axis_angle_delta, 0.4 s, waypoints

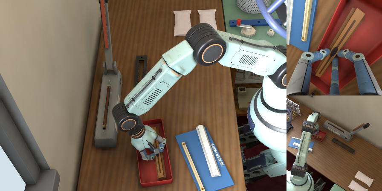R 412 240 22, -34 -7 -94, 92 18 -34, 20, tips 0 -22 147, 13 10 145, -12 10 145. Base. Camera 287 1017 1317, 12 -62 -77, -99 -9 -8

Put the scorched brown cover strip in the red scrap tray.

position: 0.3 0.0 0.9; gripper: 3.8; thumb: 0.0 -0.6 -0.1; index: 0.9 0.5 0.1; middle: -1.0 0.5 0.1
base: 0.0 0.0 0.0
